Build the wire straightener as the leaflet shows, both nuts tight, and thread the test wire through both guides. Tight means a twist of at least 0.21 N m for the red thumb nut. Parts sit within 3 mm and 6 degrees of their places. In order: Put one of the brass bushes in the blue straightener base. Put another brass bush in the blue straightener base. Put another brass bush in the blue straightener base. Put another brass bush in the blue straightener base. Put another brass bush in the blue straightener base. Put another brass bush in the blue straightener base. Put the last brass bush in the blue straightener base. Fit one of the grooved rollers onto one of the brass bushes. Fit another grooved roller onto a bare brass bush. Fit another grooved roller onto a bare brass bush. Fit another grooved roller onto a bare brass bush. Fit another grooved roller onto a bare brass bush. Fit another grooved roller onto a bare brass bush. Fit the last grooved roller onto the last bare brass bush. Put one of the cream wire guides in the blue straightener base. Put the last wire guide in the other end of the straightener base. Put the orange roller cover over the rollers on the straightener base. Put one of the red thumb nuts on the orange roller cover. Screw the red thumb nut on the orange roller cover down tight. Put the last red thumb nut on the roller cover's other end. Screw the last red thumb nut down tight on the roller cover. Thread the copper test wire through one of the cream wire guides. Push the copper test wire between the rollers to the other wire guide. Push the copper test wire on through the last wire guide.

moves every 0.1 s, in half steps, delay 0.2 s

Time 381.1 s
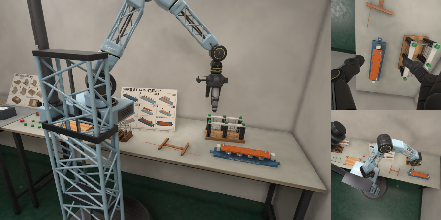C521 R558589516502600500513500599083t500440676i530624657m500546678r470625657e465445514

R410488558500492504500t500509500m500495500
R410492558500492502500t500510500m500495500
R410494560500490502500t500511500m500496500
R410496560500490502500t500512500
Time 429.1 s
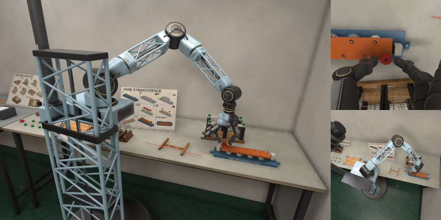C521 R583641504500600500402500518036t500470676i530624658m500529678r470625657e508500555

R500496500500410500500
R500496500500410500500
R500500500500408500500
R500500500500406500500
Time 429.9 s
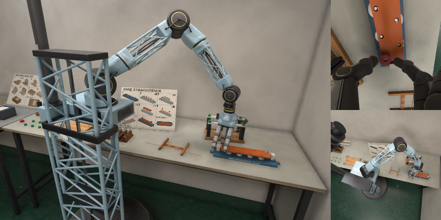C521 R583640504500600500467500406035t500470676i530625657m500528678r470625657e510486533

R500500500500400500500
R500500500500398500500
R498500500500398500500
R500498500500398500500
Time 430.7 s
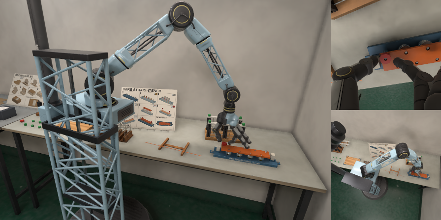C521 R583641504500600499595500467035t500470676i530625657m500528678r470625657e513480510

R498504500500394500500
R500504500500394500500
R500502502500422500500
R500500498500466500500
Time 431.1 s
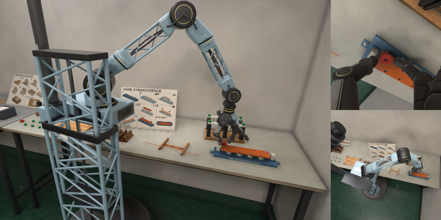C521 R583641504500600500588500547035t500470676i530625657m500528678r470625657e514479498

hold
hold
Rt500501500
Rt500505500m500496500
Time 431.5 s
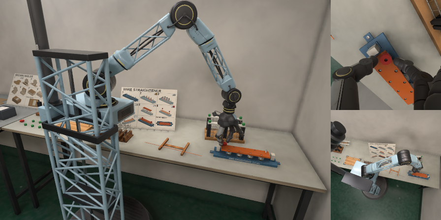C521 R583642504500600500580500560035t500470676i530625657m500528678r470625657e514480496

R500502502t500506500m500495500
Rt500506500m500495500
Rt500506500m500495500
Rt500501500m500499500
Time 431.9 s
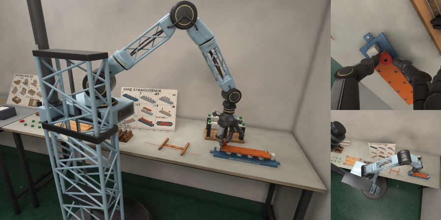C521 R583642504500600500580500560027t500474676i530625657m500524678r470625657e514480496

R500500500500506500500t500506498i500498502m500492497r500498502
R500500500500544500500t500511495i500494505m500483493r500494505
R500500500502586500500t500515494i500493506m500478491r500492507
R500500500502606500500i500492506r500492506
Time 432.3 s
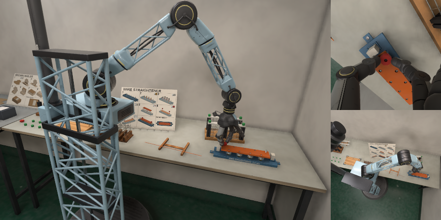C521 R583642504500600500588500548022t500477676i530622659m500521678r470623659e514480498

R500498500500608500500t500512496i500492506m500483494r500492506
R500498500500608500500t500508498i500492506m500489497r500493505
R500500500500608500500t500504499i500493505m500495499r500494504
R500502500500606500500i500497501r500498501
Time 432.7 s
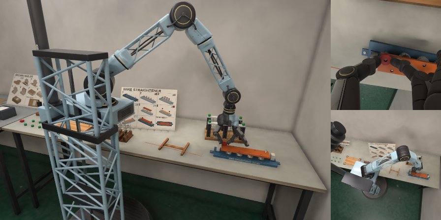C521 R583642504500600500595500468019t500477676i530613667m500520677r470613667e513480510

R500502500500604500500i500501499
R500502500500602500500t500505498r500502498
R500502500500602500500i500503498r500502498
R500502500498602500500i500502499m500495498r500503498
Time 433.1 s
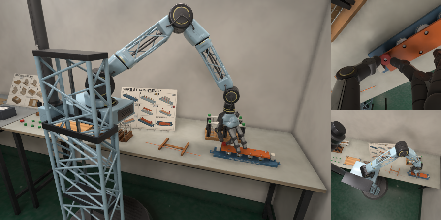C521 R583641504500600501543501410019t500477676i530611668m500520677r470610668e512483522

R500504500498600500500i500502499
R500504500500596500500t500504499e497520544
R500502498500594500500m500495499
R500504498500594500500i500501499
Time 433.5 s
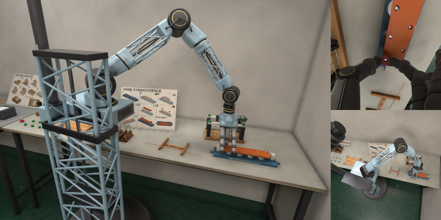C521 R583641504500600500468500405018t500479675i530614666m500520677r470614666e511487533

R500504500500594500500
R498504500500594502500i500500499
R498506500500592502500
R498506502500590500500m500494498
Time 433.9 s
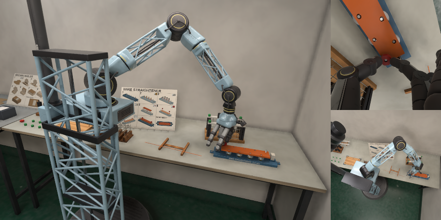C521 R583641503500600501413500450016t500480675i530614665m500519677r470614666e510492543

R498506502500588500500e491558575
R498508502500586500500t500502500e490578589
R500508504498576500500e492560563
R500508502500544500500t500502500i500500501e498528526
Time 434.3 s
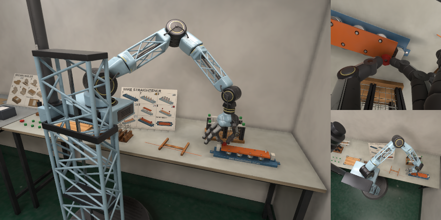C521 R583641503500600500401500516014t500481674i530614665m500519677r470614666e508503557

R500508502t500502499i500499501m500493498r500499501
R500508502500500500500t500503499i500497502m500492498r500498502
Rt500504499i500496503m500491498r500496502
Ri500497502m500491497r500496502
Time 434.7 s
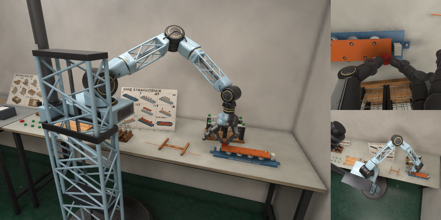C521 R583641504501600500407500536013t500482674i530612666m500518677r470613666e507506561

R502506500t500499500i500502499m500496499r500502498
Rt500492501i500510493m500504500r500511492
R500506500t500487502i500514489m500509502r500512491
R500504500t500487502m500510502r500510493
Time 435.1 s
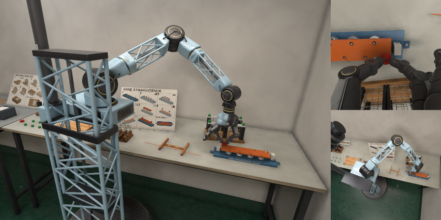C521 R583641504500600500407500536012t500483674i530612667m500518676r470611667e507506561

Rt500492501m500510502r500506495
R498500498500492502500t500497500m500504500
R498498498500466502500m500501500
R500496498500438500500m500499500
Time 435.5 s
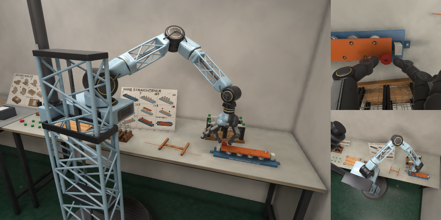C521 R583641504500600500406500534035t500470676i530624657m500529678r470624658e507506561

R500496500500422500500
R498498500500416500500e505460456
R500498500500414500500e506450441
R500498498500412500500
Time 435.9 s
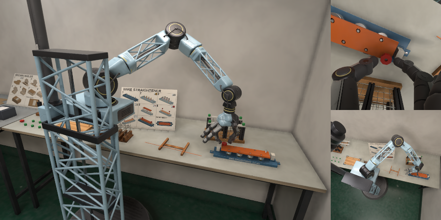C521 R583641504500600500402500479034t500470676i530625657m500528678r470624657e508499554

R500498500500410500500
R500500502500408500500
R500498500500406500500
R500498498500406500500
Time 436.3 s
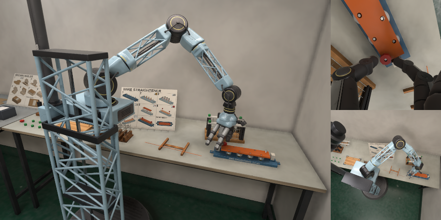C521 R583641504500600500438500422034t500470676i530625657m500528678r470624657e509492543

R500500500500408500500
R498502502500406500500
R498500502500404500500
R500502500500408500500
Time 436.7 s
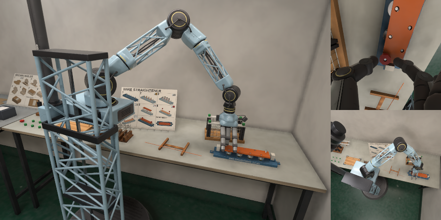C521 R583641504500600500506500400034t500470676i530625657m500528678r470624657e511486533

R500502500500418500500
R500502500500440500500
R498500500500472500500
R500500500
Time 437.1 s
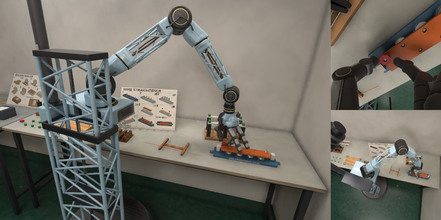C521 R583641504500600500562500421034t500470676i530625657m500528678r470624657e512483524

hold
hold
R500508500500506500500t500503500m500497500
R500514500500510500500t500506500m500494500
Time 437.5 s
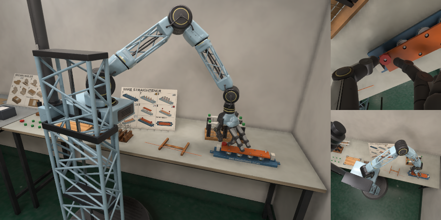C521 R583641504500600500564500423034t500470676i530625657m500528678r470624657e512483524

R500512500t500509500m500495500
Rt500501500m500495500
Rt500498500m500495500
Rt500505499i500499501m500493498r500500501
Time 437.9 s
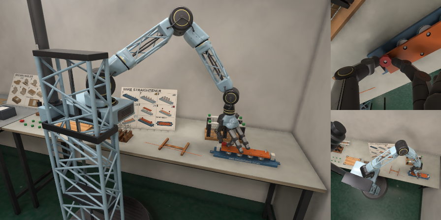C521 R583643504500600500561500420025t500474676i530625657m500523678r470624657e513485524

Rt500516495i500494505m500480492r500495504
R498500500500504500500t500526490i500493506m500469484r500493506
R500500500500526500500t500527488i500492506m500465481r500492506
R500500500502548500500t500527489i500492506m500464482r500492506
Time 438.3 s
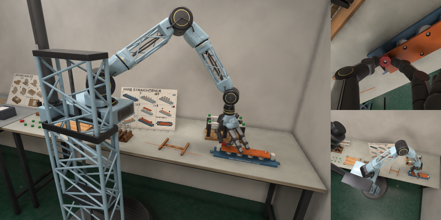C521 R583643504500600500560500420022t500475676i530621660m500520678r470622659e513485524

R500498500500556500500i500492506r500492506
R500498500500558500500i500492505r500492505
R500498500500558500500t500526489i500492505r500492505
R500498500500554500500i500492505r500492505
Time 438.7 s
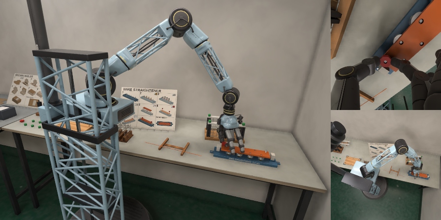C521 R583644504500600500524500403021t500476676i530610668m500520678r470611667e512487530

R500498500500532500500i500492505r500492505
R500498500500510500500i500492504r500492504
Ri500493503r500492504
Ri500495502r500494503
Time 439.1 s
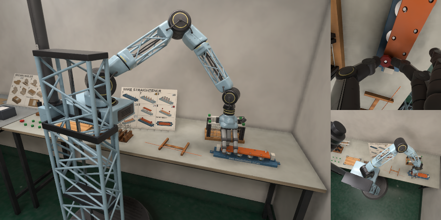C521 R583644504500600500498500400021t500476676i530602673m500520678r470602673e512488534

hold
hold
hold
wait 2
R500496500t500513495m500480492
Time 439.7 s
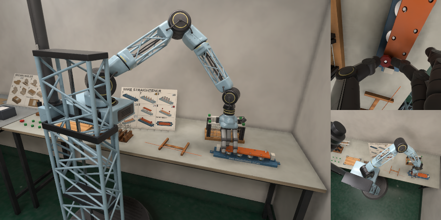C521 R583643504500600500498500400021t500476676i530596675m500520678r470595676e512488534

Rt500501500m500499500
R500494500t500499500m500501500
hold
R500496498t500500499
R500498498500494500500t500499499m500500499
R500496500500458500500t500496499m500504499
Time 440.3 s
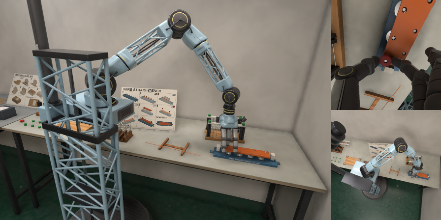C521 R583643504500600500498500400026t500474676i530596675m500523678r470595676e511488534

R500496500500420500500t500496500
R498496500500402500500i500505498r500506497
R498496500500402500500t500499501i500515492m500502501r500516491
R500496502500436500500i500517490r500517490
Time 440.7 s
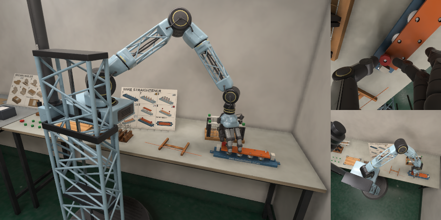C521 R583642504500600500547500412033t500470675i530597675m500526677r470596676e512485526

Ri500516490r500516490
R500500500500498500500i500514490r500513491
Ri500511492r500511492
R500500500t500502500i500507494m500498500r500508493
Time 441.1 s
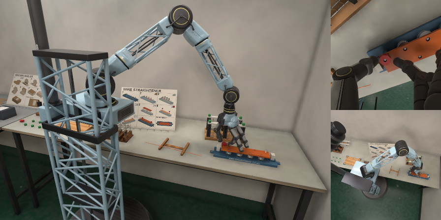C521 R583642504500600500570500429034t500470676i530618663m500528678r470617663e512483522

R500506502t500506500m500495500
R498510502m500495500
R498508500t500506500m500495500r500503497
Rt500501500m500495500
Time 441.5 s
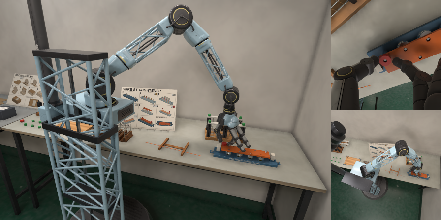C521 R583643504500600500570500429027t500474676i530622659m500524678r470620661e512484522

R500502500t500504498m500495498
Rt500514495i500499500m500480492r500501499
Rt500523490i500496503m500468484r500498502
R500500500500502500500t500526488i500493505m500463481r500494505
R500500500500524500500t500526489i500494504r500493505
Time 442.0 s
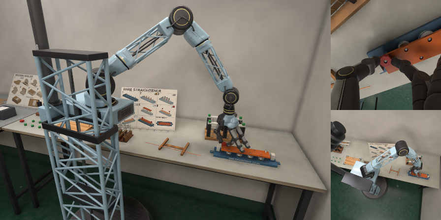C521 R583643504500600500570500429022t500476676i530619662m500521678r470619662e513484522

R500500500500548500500i500497502r500493505
R500500500500560500500i500499500r500495504
R500500500500562500500r500494504
R500500500500562500500r500496502
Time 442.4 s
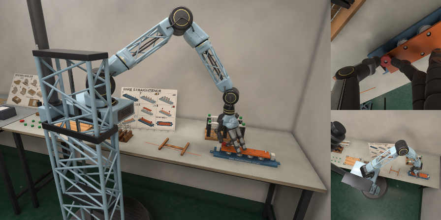C521 R583643504500600500551500414021t500477675i530606671m500521677r470611668e512485527

R500500500500560500500
R500500500500538500500
R500500500500514500500
hold
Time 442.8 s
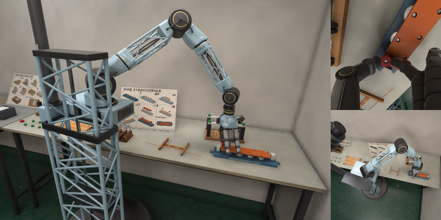C521 R583643504500600500508500400021t500477675i530603674m500521677r470602674e512488533

hold
R500498498t500514495i500503498m500478492r500504498
Rt500501500i500501500m500498500r500501500
R500498498t500499500m500501500
R500498498
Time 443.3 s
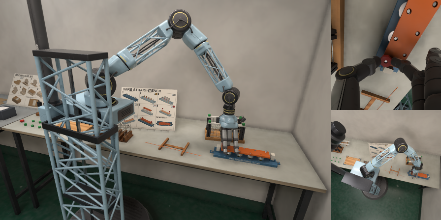C521 R583643504500600500506500400022t500476675i530602674m500521678r470602674e512488533

R500498498t500500499m500500499
R500496500t500500499i500499501m500501499
R500496500500496500500t500497499i500503498m500504500r500506496
R500496500500494500500i500504498
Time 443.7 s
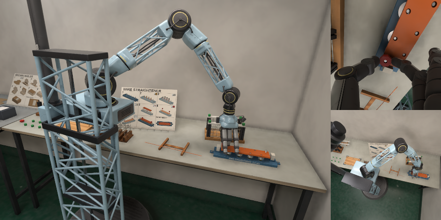C521 R583643504500600500506500400026t500474676i530603673m500523678r470600675e512487533

hold
Rt500499500i500509494r500507496
Rt500499501i500510493r500513491
Ri500509493r500519486
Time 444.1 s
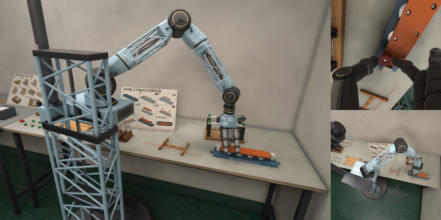C521 R583642504500600500509500400032t500471675i530606671m500526678r470601675e511487532

Ri500506495r500514489
Ri500505496m500501500r500512491
Rr500507495
Ri500513489r500505496
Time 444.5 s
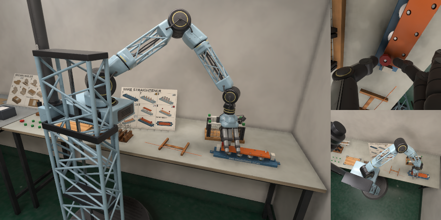C521 R583642504500600500509500400033t500470676i530613667m500526678r470612667e511487532

Rr500505495
Ri500509492r500506494
Ri500504496
hold
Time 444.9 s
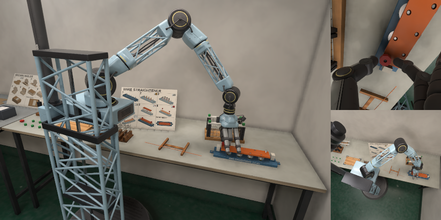C521 R583642504500600500509500400034t500470676i530622659m500527678r470620661e511487532

R498502500500498500500t500504500i500502498m500497500
R498506500t500505500m500494500
R500506500t500505500m500491500
Rt500505500m500496500
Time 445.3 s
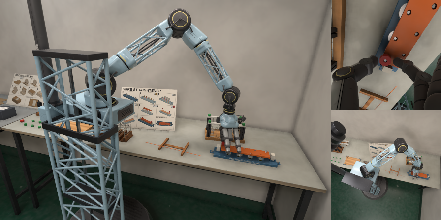C521 R583643504500600500509500400031t500472676i530622660m500526678r470624657e512487532

R500500500t500501500m500499500
Rt500510497i500501499m500486495r500498502
Rt500519492i500498502m500472487r500496504
Rt500525488i500494505m500463481r500493506
R500500500500512500500t500525489i500492506r500492506
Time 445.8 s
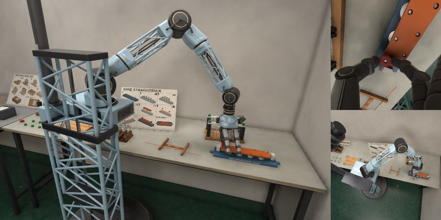C521 R583643504500600500509500400024t500475676i530621660m500522678r470624657e512488532

R500500500500536500500i500492506r500492506
R500500500500554500500i500493505r500492506
R500500500500560500500i500493505r500492505
R500500500500560500500m500463482r500492505
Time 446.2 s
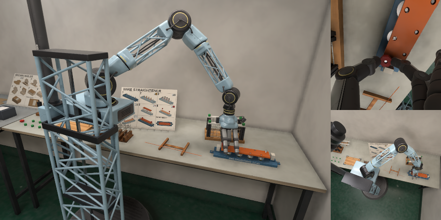C521 R583643504500600500492500400021t500477675i530612667m500521677r470614665e512489536

R500500500500560500500i500497502r500492505
R500500500500546498500i500500499r500492505
R500500500500522500500i500501499r500492504
R500500500500508500500i500499501r500492504
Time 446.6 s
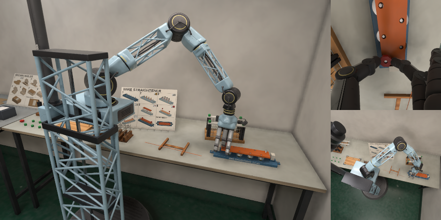C521 R583643504500600500450500413021t500476675i530606671m500521677r470604671e511492541

Ri500494503r500494503
Ri500497502
Rt500513496i500501499m500480493r500500499
R500498500t500501500i500505497m500499500r500503499
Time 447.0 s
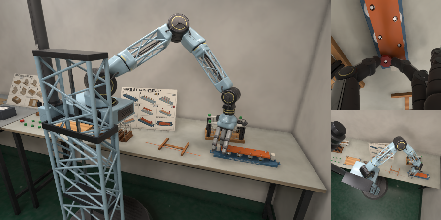C521 R583643504500600500446500416021t500476675i530603673m500521677r470596676e511492542

Rt500499500m500501500
R500498500r500502499
R500496500t500499499
Rm500500499
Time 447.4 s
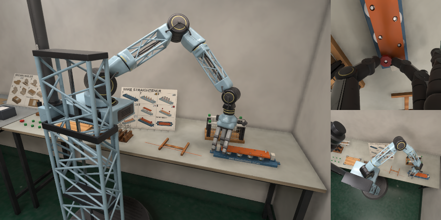C521 R583643504500600500445500416026t500475676i530607671m500523678r470598675e511492542

R498482500t500496499i500501499m500504499r500502499
R498460500t500491500i500509494m500508500r500513493
R494434504t500493501i500513490r500516490
R487412509500498500500i500512491r500516490
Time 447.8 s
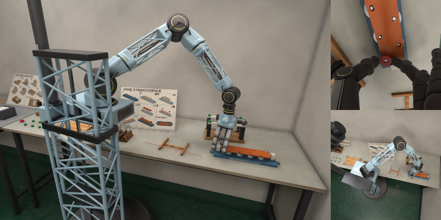C521 R583642504500600500445500417028t500473675i530607670m500524677r470598674e510491542

R475402516500492500500i500505496r500513491
R461402523500480502500i500508493r500510493
R448410531500472502500i500505495r500507494
R436420538498470502500
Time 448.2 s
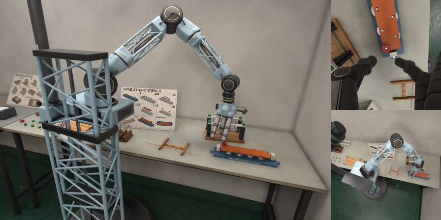C521 R579621506501600500449501414042t500467676i530620661m500531678r470619662e496475542

R427432545498470502500i500504496
R421444549500468502500i500503497
R417454551500468502500i500503497
R411462554498468502500i500503497
